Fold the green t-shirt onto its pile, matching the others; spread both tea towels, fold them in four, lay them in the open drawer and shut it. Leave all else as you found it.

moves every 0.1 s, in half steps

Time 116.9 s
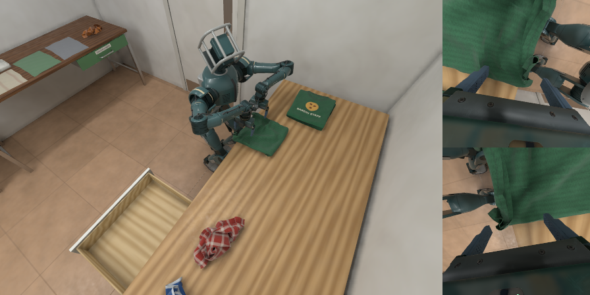C555 R530757456500600500583500445110e469690414 L556757495500600500417500556110e606707551

hold
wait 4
B499500500
B494497501
B483493503
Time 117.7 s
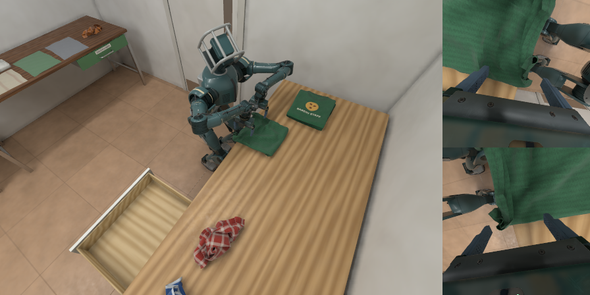C555 R529757457500600500583500445110e468690414 L555758496499600500417499555110e605707551

B471488505
R496498500 B461484507
B452481509
B445478511
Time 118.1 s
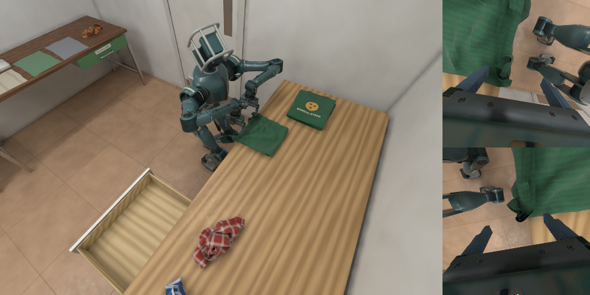C555 R513757463500600500585500447110e455690419 L538758502499600500416499554110e590707558

B440476511
B437474512
B437474512
B439475511
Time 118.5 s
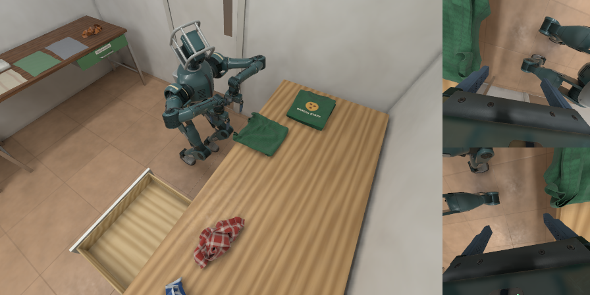C555 R488757472500600500586500450110e432690426 L512757512500600500414500551110e562707570

B444477510
B450479509
B458483508
B469487506
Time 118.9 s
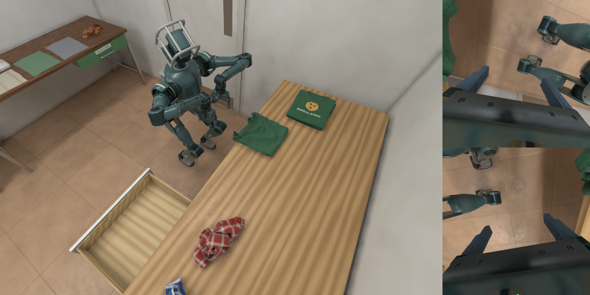C555 R469757478500600500588500452110e413690431 L492757519500600500413500549110e539707578

B479492504
hold
hold
hold
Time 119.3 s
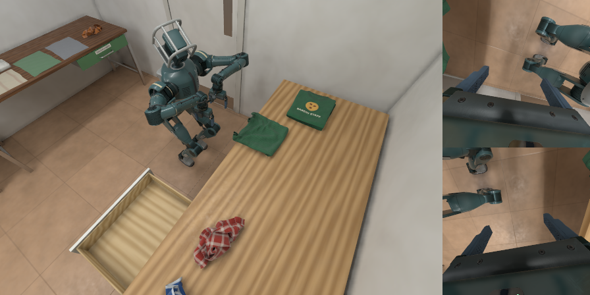C555 R466757479500600500588500452110e409690432 L488758520500600500412500548110e533707580

hold
hold
hold
hold
R512510497491500488500 L514508497493500488500
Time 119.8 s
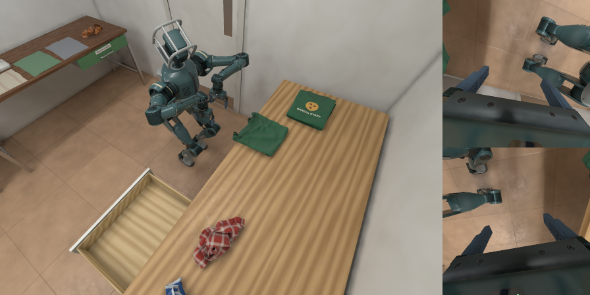C555 R466757479500600500588500452110e409690432 L488757520500600500412500548110e534707580

R526518495485502477500 L530518495485502475500
R532522493481502469500 L536522494481502469500
R532520493483502469500 L536520494481502469500
R532520495483502469500 L536518492481502471500
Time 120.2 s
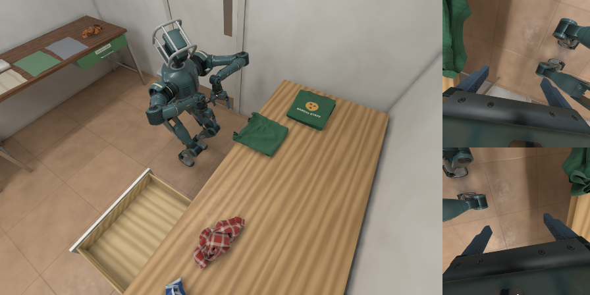C555 R472761478519597489585478452110e410690432 L495761519519598488415522548110e534706582

R532520495481502469500 L538520492481502471500
R532518495481502469500e524498507 L538520494483500469500
R532518493483502471500 L536518494483500469500
R530516493483500471500 L534516495481502469500
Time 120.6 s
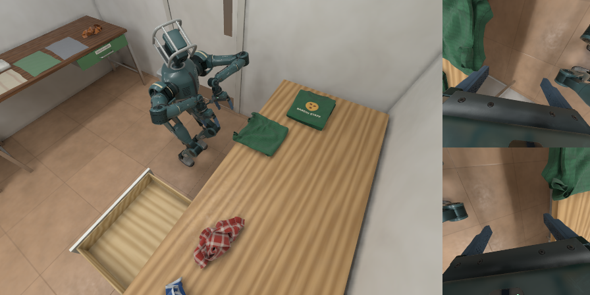C555 R479765476539589476577454456110e415690433 L502765518539589476423546544110e534707583

R530518495481500469500 L536518494481502471500
R532516495481502469500 L536518494483502471500
R532516495481502469500 L534516495483502469500
R530514493483502469500 L534514495481502469500e500512492
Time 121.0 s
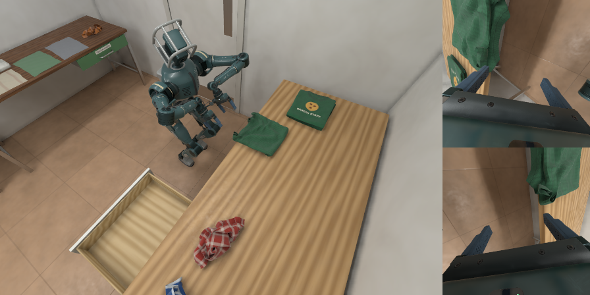C555 R485768475557574464564433463110e424695434 L510769517557574464436567538110e535709583

R528514495483502469500 L534514495481502471500e498510490
R530514495483502471500 L534514495481500471500
R530514497481502471500 L532514495481500469500
R528514495481502469500e553540522 L532514497483502469500
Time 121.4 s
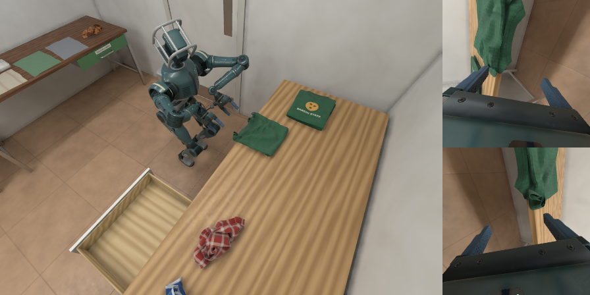C555 R490771474569558456550418470110e434703437 L516771516569557456450582529110e534713580

R528514497481502469500 L532512497483502469500
R528514497483502471500 L532512497481502471500
R526514497483502471500e535562518 L530512495481502471500
R526514495481502469500e525572511 L532512497483502469500e498536490
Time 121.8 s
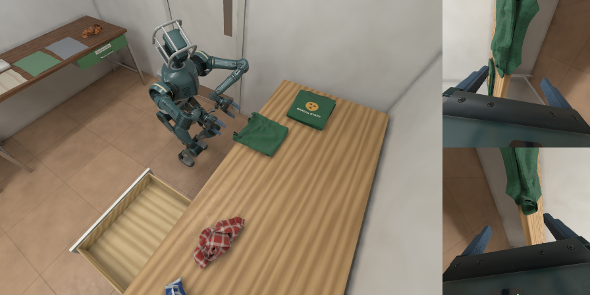C555 R497774473579532448527405483110e443713442 L523775515579532448472595516110e534718578

R524514495481502469500 L530512497483502469500
R526512497481502471500e511572512 L530514497481502469500e498556506
R524510499483502473500e502568510 L526510497481502473500e501556514
R514510497489502482500e498546506 L518508501489500482500e501540514
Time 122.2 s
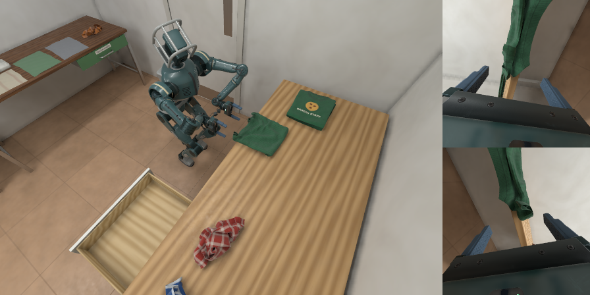C555 R501777473583510445509401495110e446728444 L528777514583510445492600505110e534728578

R504504500 L506502500
hold
hold
R522500493500498498500e494506496 L522500493500500500500e503502518
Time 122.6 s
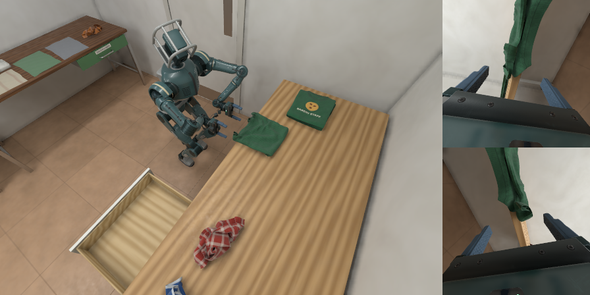C555 R502778473583504444503400498110e446730445 L529778514583504445497600502110e534730579

R542498488e488514493 L541498484498500498500e508504536
R553500484498500498500e486520493 L553500482e508508540
R553498486498500498500e488522495 L551500482498500496500e506510536
R551500484498500496500e490522496 L551500482e503512534
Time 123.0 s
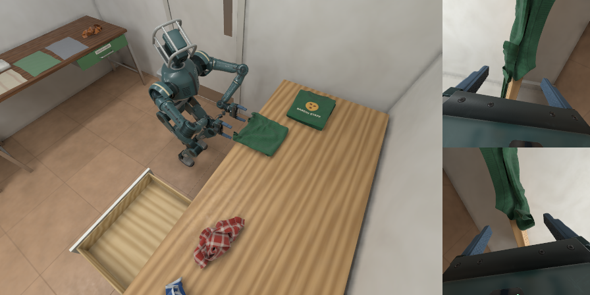C555 R512777470583502444501400499110e444734443 L539777511583502445499600501110e535732586

R551498484e492520498 L551498480498502498500e501514532
R543500482498498498500e496512500 L545498478e501512528
R537500480 L541500476e499514516
R533500479 L539500472e498510504
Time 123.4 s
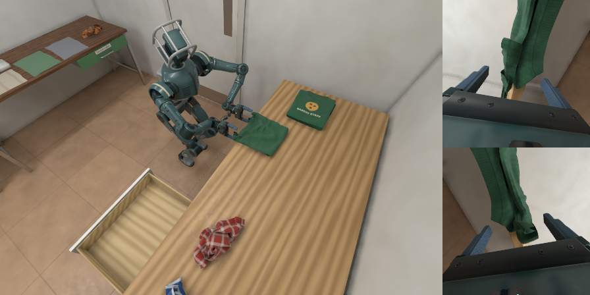C555 R521777466583500445500400500110e443736443 L549777506583500444500600500110e535735591

R533500479 L539500474e500500496
R533500479 L541498474
R531502481500500500493 L537498474500500500493
R519506487 L523506483
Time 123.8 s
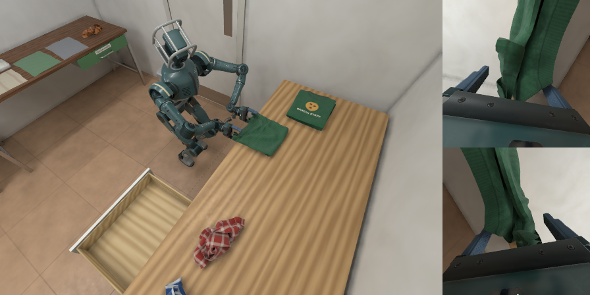C555 R528777462583499445499400500106e443735444 L557777501583500444500600500110e535735590

R506512496500500502490 L508512494500500500486
R500514498 L500514500
R500514500500500500493 L502512500500500500493
R500514500 L502512500
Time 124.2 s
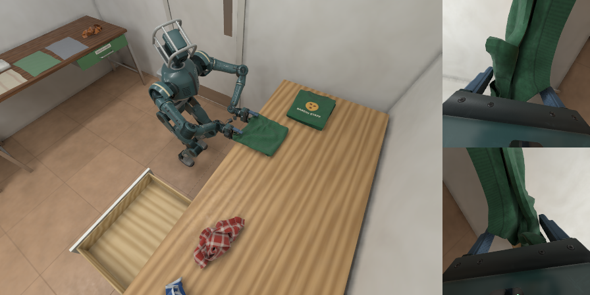C555 R529780461583500445500400500089e444737444 L558780500583500444500600500089e534736589

R500512500500500500493 L500514500500500500493
R502512500 L500514500
R502514500500500500493 L500514500500500500493
R500514500 L502512498
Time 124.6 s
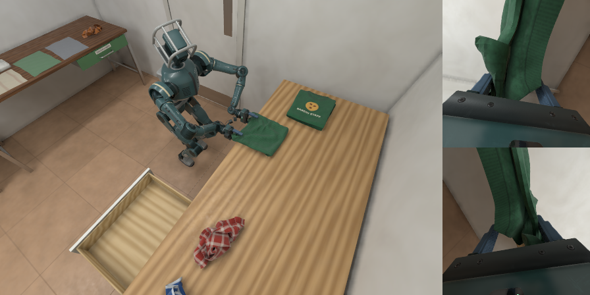C555 R529783461583500445500400500075e444739445 L558783500583500444500600500075e534738588

R500512500 L500512498
R500508500 L500508500
hold
hold
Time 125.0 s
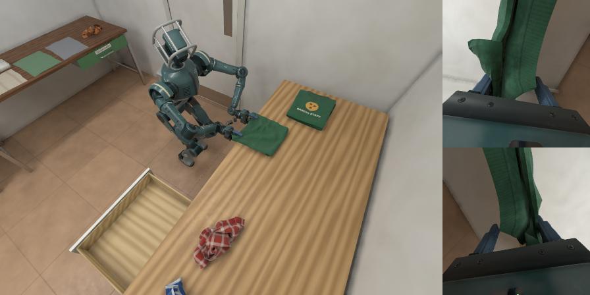C555 R529784461583499445499400501076e444740446 L558784500583500444500600500075e534739588

L500502500
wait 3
L502502498
hold
hold
L500500500
hold
hold
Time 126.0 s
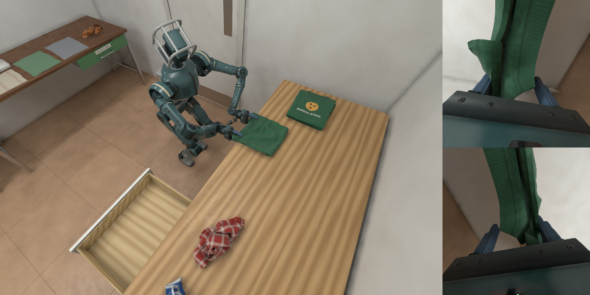C555 R529784461583499445499400501076e444740446 L559784500583500444500600500075e533739588

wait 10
R500504500502500502500 L498504500
R500506500 L496506502
R498506500502500502500 L494506504
R496506502 L492504504e500498496
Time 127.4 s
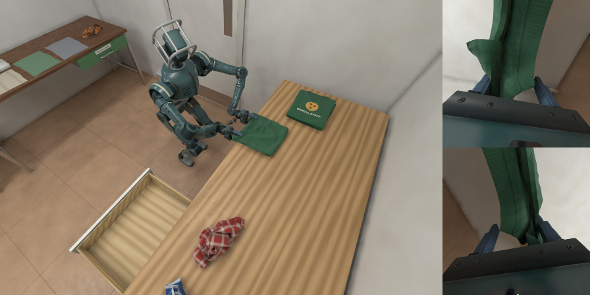C555 R529784461583500445500400500076e444740446 L558785500583500444500600500075e533740588

R494504504 L492502504
R494504504 L492500504
R494504504 L492502506
R494504502e504496502 L490502506
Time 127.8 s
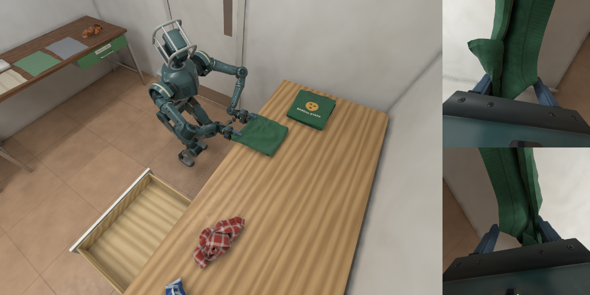C555 R528784462583500445500400500076e444740445 L556785501583500444500600500075e533739588

R494504502 L490502506
R494502504500500502497 L492500506
R492502504 L492500506
R492502504 L492498504
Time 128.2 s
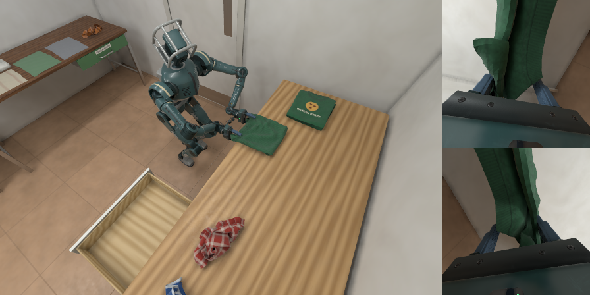C555 R527784462583500445500400500073e444739445 L554785503583500444500600500075e533739589

R492504504 L492498504
R494502504 L494498504500498498497
R494502504 L494498504500498498497
R494500502502500500491 L494498504500500500489
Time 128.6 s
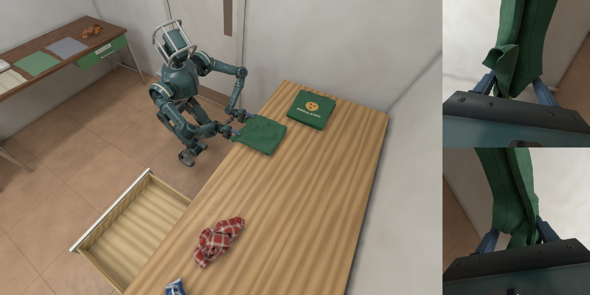C555 R526784463583501445501400500073e444739445 L553785504583500445500600500075e533740589

R494496502 L496494504
R498492500500500500487 L498490502500500500481
R500492498 L500490500
R500492498500502502490 L502490500500500500490
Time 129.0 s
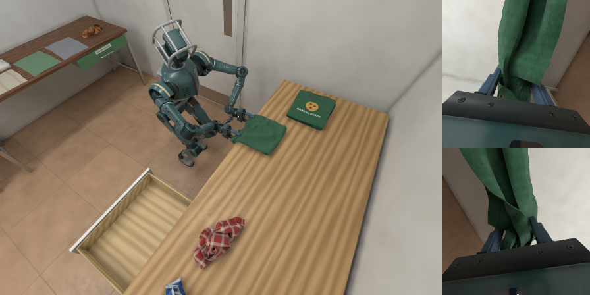C555 R525783464584500445500400500056e443739445 L552783504583500445500600500058e534739590

R500490498 L500490500500500500490
R500492498500500502490 L500490498500500500490
R502492498 L500490498500500500490
R502492500500500500490 L500490500500500500490
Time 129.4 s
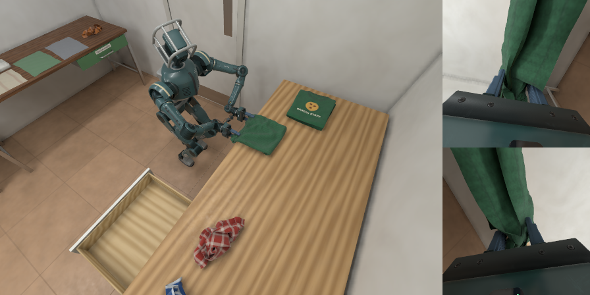C555 R525781463583501445501400500038e443738444 L552781504583500445500600500046e534738590

R502490500 L500490500500500500490
R500492498502500500490 L500488500500500500490e502488498
R500492498 L500490500500500500490
R500492500500500502490 L500490500500500500490
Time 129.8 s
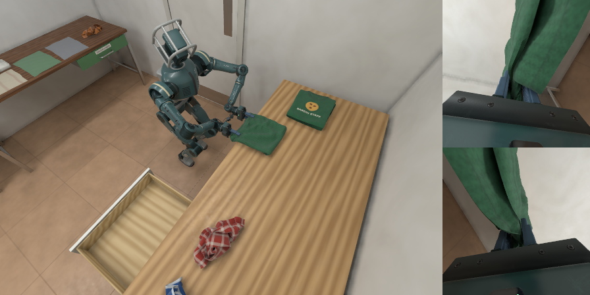C555 R525778463583500445500400499021e443736444 L552778504583500445500600500026e534736590

R500492500 L500492500500500500490
R500494498500500502496 L500490500500500500491
R500496498
L502498500
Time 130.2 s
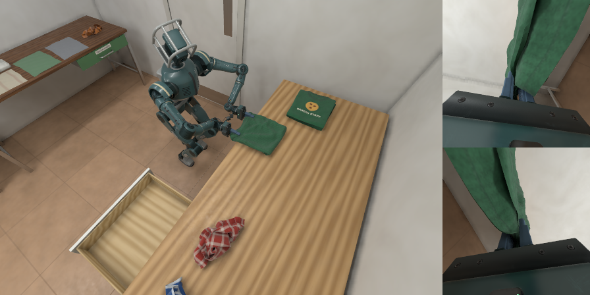C555 R525777463583501445501400500013e443735443 L552777504583500445500600500011e535735591

hold
R502500500500500500494 L502498500500500500495
R502500500500500500494 L500500500500500500495
R500502500500500500495 L500500500
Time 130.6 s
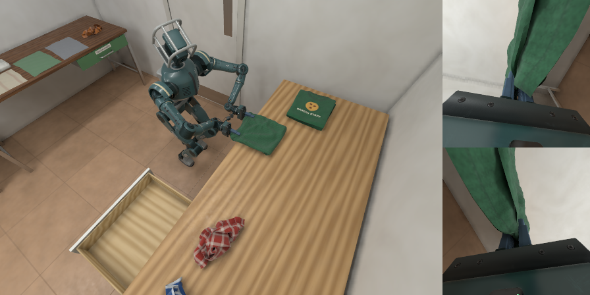C555 R525776463583501445501400500010e443735443 L552777504583500445500600500009e535735591

R500502500502500500495
R500502500502500500495
hold
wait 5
R502488500502500504500 L502488498502500504500
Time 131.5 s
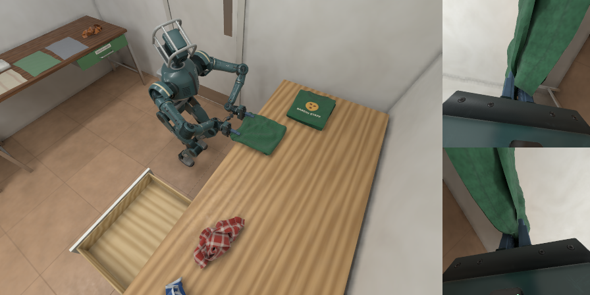C555 R525776463583501445500400499010e443735443 L552777504583500445500600500009e535735591

R502476500502500506500e500476494 L502474498504500506500
R504466498504500508500e498466490 L504464500504500508500
R504466498504500508500e496468490 L504466498506500510500
R506468498509500512500 L506470498509500514500
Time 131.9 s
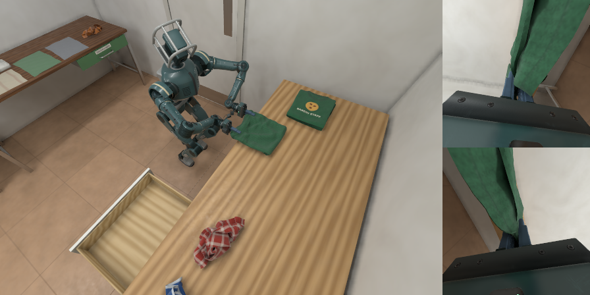C555 R526771463583507445506400496009e442730441 L553771504583507445494600504009e536730594

R506470498511500516500 L506470496511500516500
R506470496513500519500 L506472496513500517500
R506470494513500519500 L506470496513500519500e502458510
R508472496513500519500e492478494 L504472496513500521500e502454510
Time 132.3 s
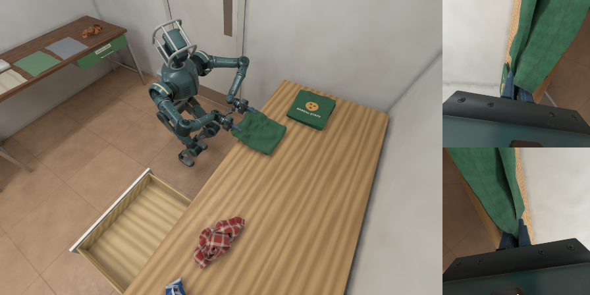C555 R527765462581522446518402488009e440723439 L554765503582521446482598512009e537722596

R508472496513500519500e490460492 L504470496513500521500e500474504
R506472496513498519500e498470498 L506472496513500519500e498460510
R504470496513500519500e492454496 L506470498513502519500
R504472496515500519500e492458498 L504470498513502519500
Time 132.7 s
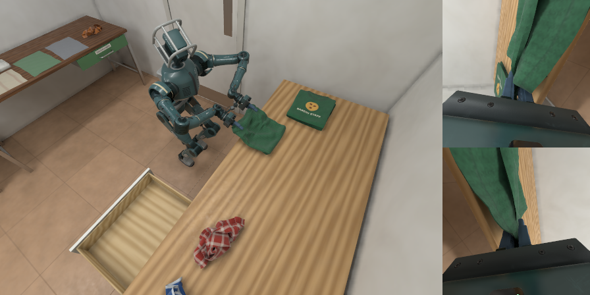C555 R528759462577538448531407480009e438715438 L556759502577538449469593521009e536713598

R506470496513500519500e492462498 L504470498513500519500
R506472496513500519500 L506472498513500519500
R504472496513500519500 L504470496513500519500
R504472498513500519500 L502474496513500519500
